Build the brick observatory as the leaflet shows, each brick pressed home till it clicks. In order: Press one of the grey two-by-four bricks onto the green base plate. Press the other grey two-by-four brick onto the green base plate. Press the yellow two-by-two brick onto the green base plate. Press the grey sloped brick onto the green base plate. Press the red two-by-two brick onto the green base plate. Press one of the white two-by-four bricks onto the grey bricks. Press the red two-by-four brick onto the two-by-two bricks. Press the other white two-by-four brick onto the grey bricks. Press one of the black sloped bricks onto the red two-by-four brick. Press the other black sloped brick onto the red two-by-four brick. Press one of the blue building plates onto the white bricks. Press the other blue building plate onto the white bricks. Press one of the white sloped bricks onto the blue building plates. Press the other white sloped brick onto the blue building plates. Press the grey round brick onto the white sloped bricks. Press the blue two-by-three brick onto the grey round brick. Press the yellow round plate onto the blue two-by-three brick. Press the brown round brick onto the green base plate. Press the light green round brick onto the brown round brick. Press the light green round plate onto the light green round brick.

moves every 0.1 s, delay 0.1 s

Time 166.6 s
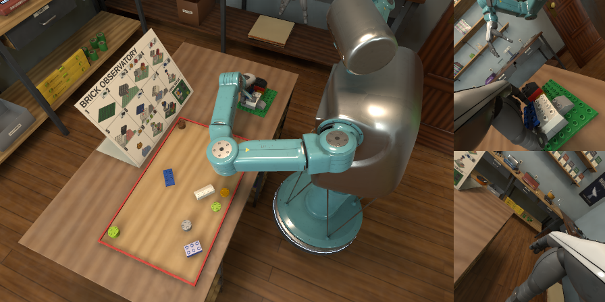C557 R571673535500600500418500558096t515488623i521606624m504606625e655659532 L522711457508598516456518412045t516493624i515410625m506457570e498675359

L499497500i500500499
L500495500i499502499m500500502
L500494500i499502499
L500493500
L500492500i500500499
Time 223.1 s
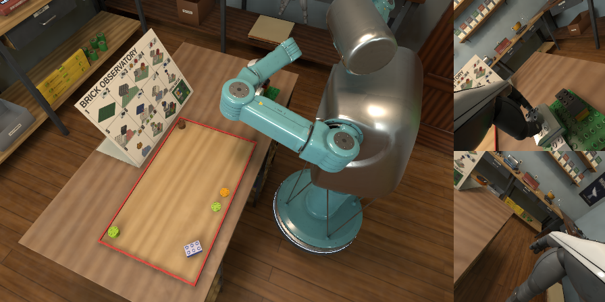C557 R571673535500600500418500558096t515488623i521606624m504606625e654659532 L529699461500600500588500452014t515473624i515433625m506456563e506650391

L498504500
L498505500
L499505500
L500504500
L500504500
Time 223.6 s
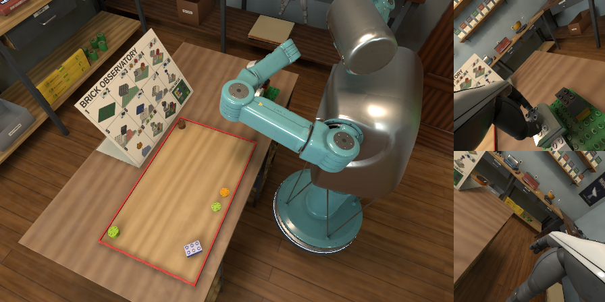C557 R571673535500600500418500558096t515488623i521606624m504606625e654659532 L528700461500600500588500452014t515473624i515433625m506456563e506651391

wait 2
L500505500t501476492i504524491
L500507500t501475492i504525491
L500509500t502474491
L500509499
L500507499
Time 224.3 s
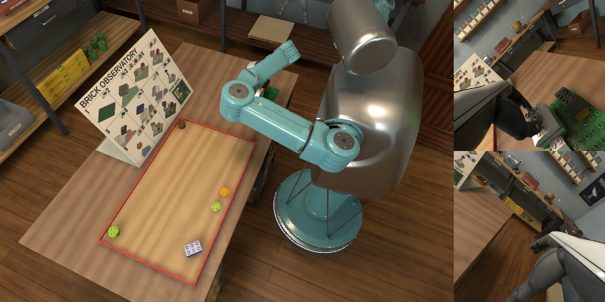C557 R571673535500600500418500558096t515488623i521606624m504606625e654659532 L528701461500600500588500452014t515473624i515433625m506456563e506651391

hold
hold
L500503500t501487497i502513497
L500500500t500500501i500501500
L500499500t500501500i500499500
Lt500501500i500499500
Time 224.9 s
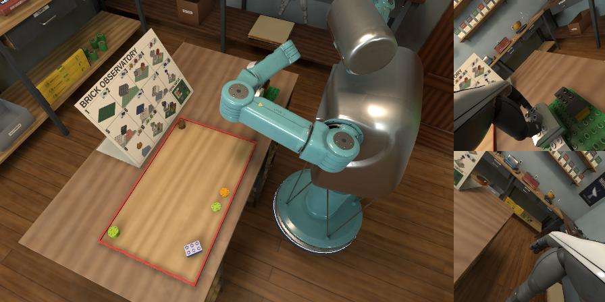C557 R571673535500600500418500558096t515488623i521606624m504606625e654659532 L528701461500600500588500453016t515475625i515432625m506456563e506651391

Lt500501499i500498499
L500497500t500502500i500498500
L500491499t500505500i500496500m500501504
L499485497t500504500m500501506
L491487485499502500500t500504500i500497500m500500506
